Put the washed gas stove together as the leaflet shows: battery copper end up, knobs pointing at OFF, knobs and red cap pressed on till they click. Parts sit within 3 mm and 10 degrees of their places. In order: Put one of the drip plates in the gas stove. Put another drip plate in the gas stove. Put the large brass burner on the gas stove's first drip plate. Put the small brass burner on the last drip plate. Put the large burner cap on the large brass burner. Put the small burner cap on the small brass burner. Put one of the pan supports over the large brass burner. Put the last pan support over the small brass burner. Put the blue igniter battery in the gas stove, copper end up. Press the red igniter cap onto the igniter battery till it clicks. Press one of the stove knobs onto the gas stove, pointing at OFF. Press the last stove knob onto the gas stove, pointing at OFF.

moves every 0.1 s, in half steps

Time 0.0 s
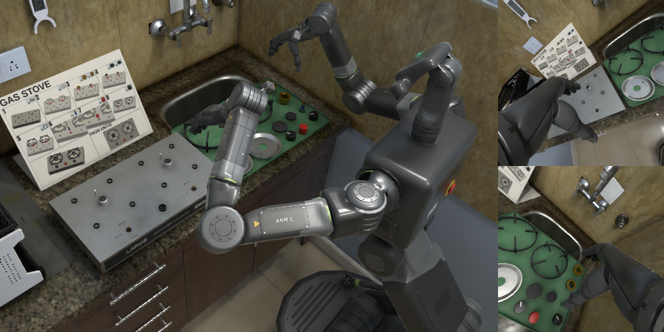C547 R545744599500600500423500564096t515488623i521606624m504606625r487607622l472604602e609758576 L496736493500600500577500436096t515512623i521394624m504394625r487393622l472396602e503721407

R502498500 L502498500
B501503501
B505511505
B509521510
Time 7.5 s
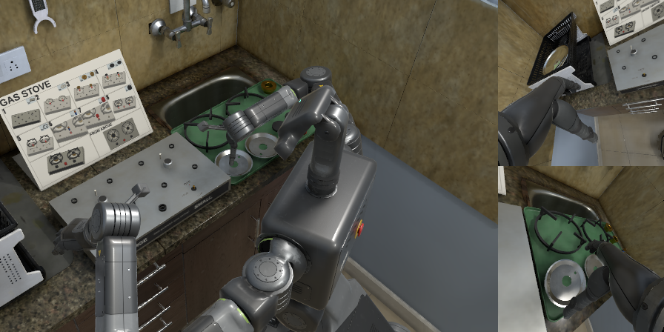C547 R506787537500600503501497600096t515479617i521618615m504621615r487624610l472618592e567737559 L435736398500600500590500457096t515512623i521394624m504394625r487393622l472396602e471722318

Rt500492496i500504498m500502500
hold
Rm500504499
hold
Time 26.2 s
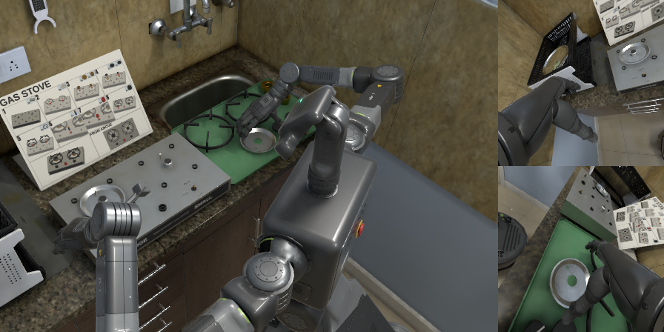C547 R529792563498600499416498446096t515470613i521623614m504624614r487624610l471618591e616725549 L435735398500600500590500457096t515512623i521394624m504394625r487393622l472396602e471722318

R494512506
R494512504500496502500
R496512504
R498514502500498500500
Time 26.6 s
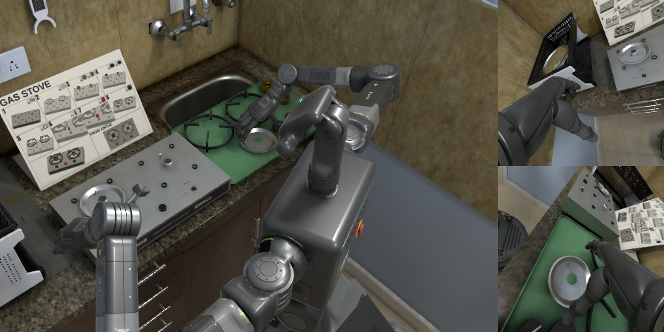C547 R529795564497600499418497444096t515470613i521623614m504624614r487624610l471618591e614725551 L435735398500600500590500457096t515512623i521394624m504394625r487393622l472396602e471722318

R498514500
R498514500
R498514500
R500514500
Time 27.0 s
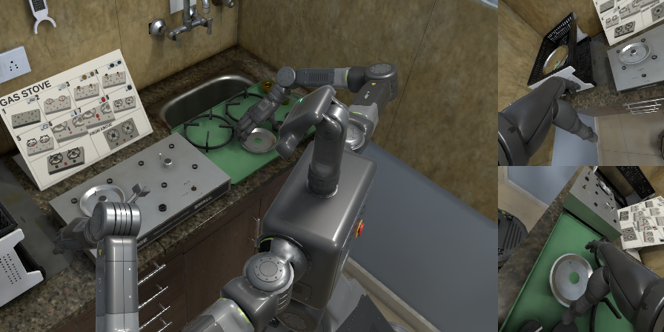C547 R528798564498600498418497443096t515470613i521623614m504624614r487624610l471618591e613725551 L435735398500600500590500457096t515512623i521394624m504394625r487393622l472396602e471722318

R500514500
R500514498
R498514498
R498514500
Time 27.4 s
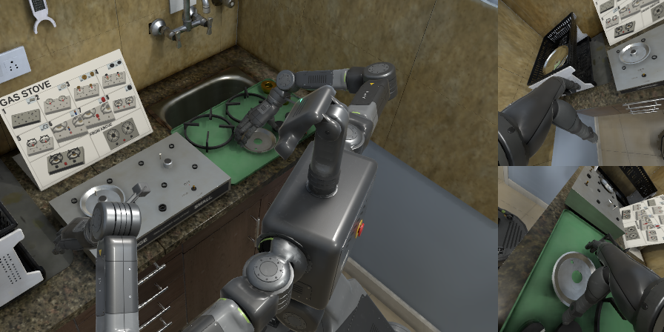C547 R529802564498600499418497443096t515470613i521623614m504624614r487624610l471618591e612725552 L435735398500600500590500457096t515512623i521394624m504394625r487393622l472396602e471722318

R498514500
R500514500
R500512500
R500508498
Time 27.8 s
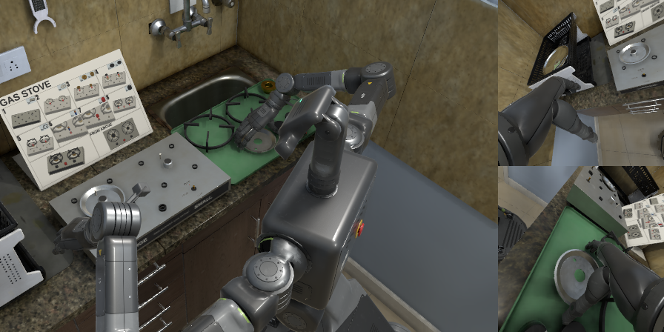C547 R529804564498600499418497443096t515470613i521623614m504624614r487624610l471618591e611725552 L435735398500600500590500457096t515512623i521394624m504394625r487393622l472396602e471722318

hold
hold
hold
Rt500506503i500493505m500494504r500495504l501495505
hold
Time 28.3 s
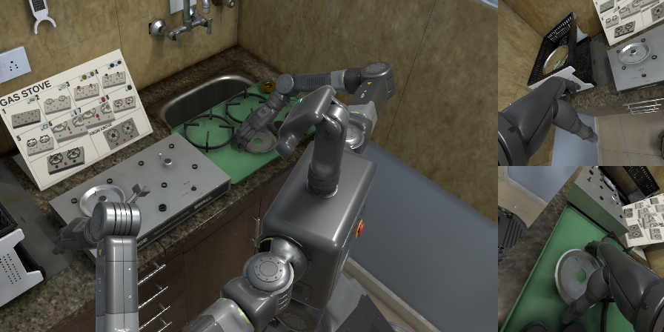C547 R529805564498600499418497443096t515471613i521622615m504623615r487623611l471617592e611725553 L435735398500600500590500457096t515512623i521394624m504394625r487393622l472396602e471722318

Ri500492505m500494504r500495504l501495505
Ri500492504m500495503r500494504l500495504
Rt500501501i500493504m500495503r500494504l500496503
Rt500502501i500499500m500495503r500494504l500496503
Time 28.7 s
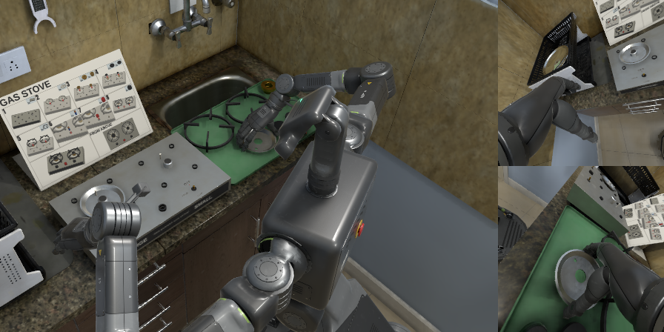C547 R528805564498600499418497443096t515476616i522613620m504615620r488615617l472610599e611725553 L435735398500600500590500457096t515512623i521394624m504394625r487393622l472396602e471722318

Rt500498499m500496503r500494503l500494504
Rt500501500i500497501m500501500r500494503l500496502
Rt500505502i499494503m500500499
Rt500510504i499493503m500498499r500499500
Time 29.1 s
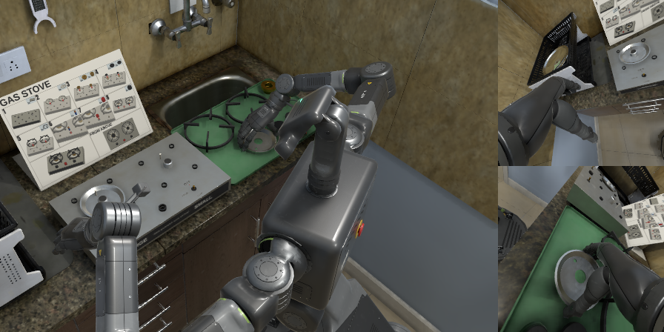C547 R529805564497600498418497443096t515477617i521612621m504614621r487610620l472604602e611725552 L435735398500600500590500457096t515512623i521394624m504394625r487393622l472396602e471722318

Rt500510504i499492503m500497500r500497501l500501500
hold
R498498500t499507502
Rt499506502r501496501
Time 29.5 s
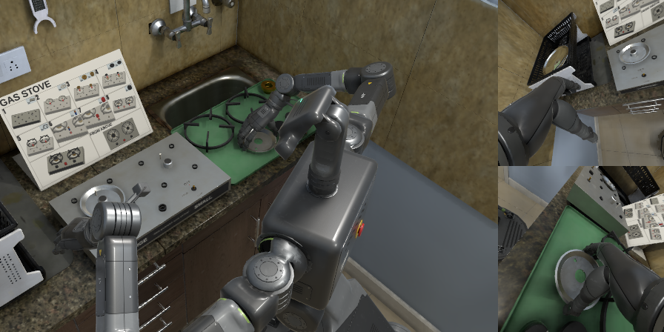C547 R529805564498600499418497443096t516479618i521613620m503614620r487611620l472605602e611725552 L435735398500600500590500457096t515512623i521394624m504394625r487393622l472396602e471722318

R498486500t498506502i500491503m501496501r501495501
R498468500
R498446498500504500500
R496428496500510500500t497506502r500497501
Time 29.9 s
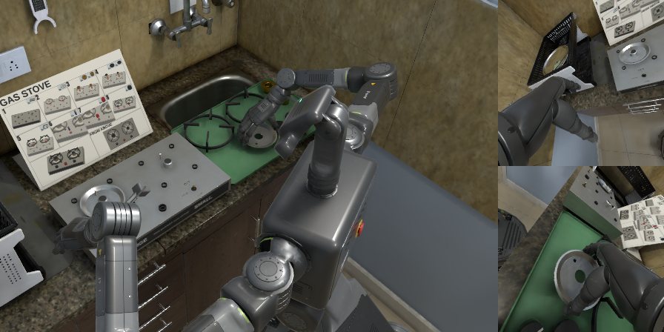C547 R528799564498600499417497444096t516479618i522612621m504614621r488610620l472605602e613725551 L435735398500600500590500457096t515512623i521394624m504394625r487393622l472396602e471722318

R487428489500520500500
R473444482500530500500
R462462475498536500500
R456472471498538500500
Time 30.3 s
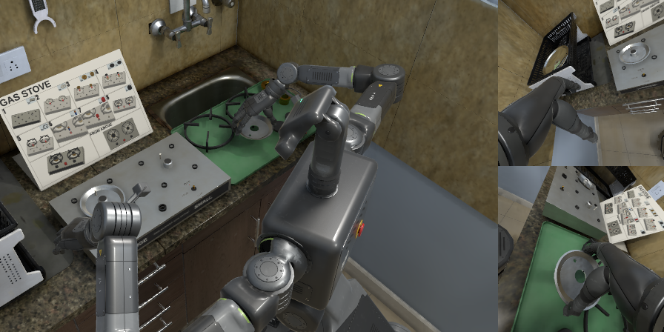C547 R524787561497600499408497461096t515479618i522612621m504614621r487610620l472605602e617725549 L435735398500600500590500457096t515512623i521394624m504394625r487393622l472396602e471722318

R453478470500538500500
R453480468500538500500t498505501i499493503
R453484468500538500500
R451486468500538500500
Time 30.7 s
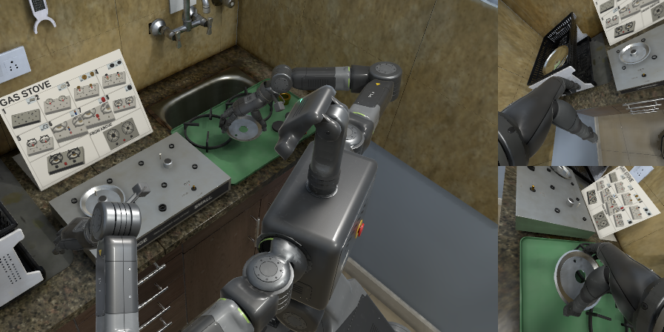C547 R513783554498600500400498492096t515479618i522612621m504614621r487610620l472605602e615724551 L435735398500600500590500457096t515512623i521394624m504394625r487393622l472396602e471722318

R451488468500540500500
R451488468500540500500
R453490468500538500500
R453488468500538502500
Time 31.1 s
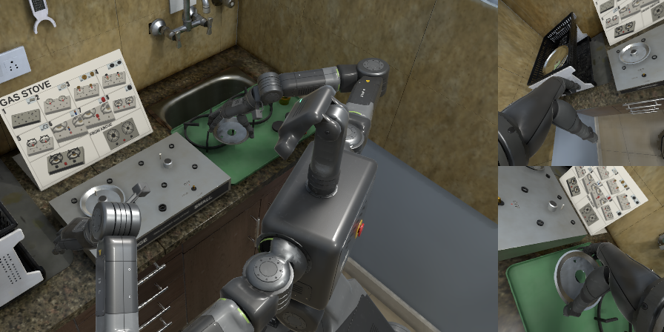C547 R503781547498600501402498520096t515479618i522612621m504614621r487610620l472605602e606724555 L435735398500600500590500457096t515512623i521394624m504394625r487393622l472396602e471722318

R451488468500540502500
R451488470500540500500t499505501m500496501r501496501e426492524
R451488470500538500500
R451486470500538500500
